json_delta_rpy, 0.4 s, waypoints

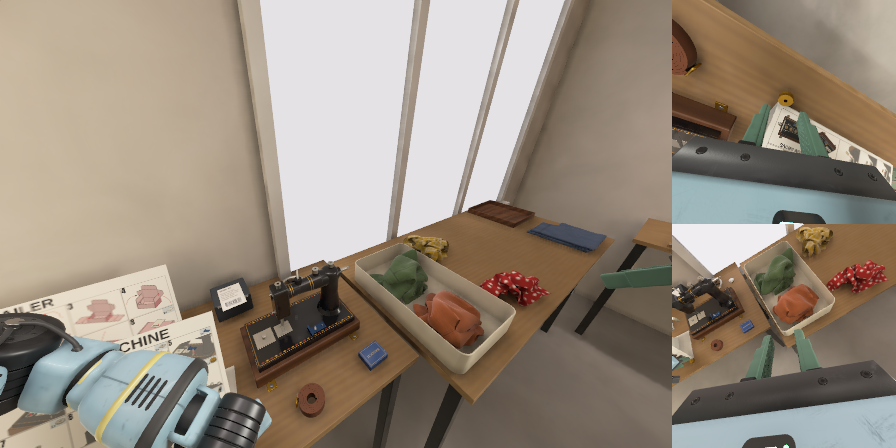R 376 -409 1249, 66 17 -73, 24 -97 -1, 30. L 314 200 864, 23 24 -94, -76 65 -2, 39. Base. Camera 117 2 1463, 89 2 -45, 2 -100 0

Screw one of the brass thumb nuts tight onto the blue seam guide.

{"right": {"position": {"x": 0.8, "y": -0.3, "z": 0.3}, "rotation": {"roll": 0.1, "pitch": -0.3, "yaw": 0.1}}, "left": {"position": {"x": 7.8, "y": 14.1, "z": -26.0}, "rotation": {"roll": 2.5, "pitch": -0.8, "yaw": -12.0}}, "base": {"forward": 0.1, "left": 0.1, "turn_left": 0.0}}
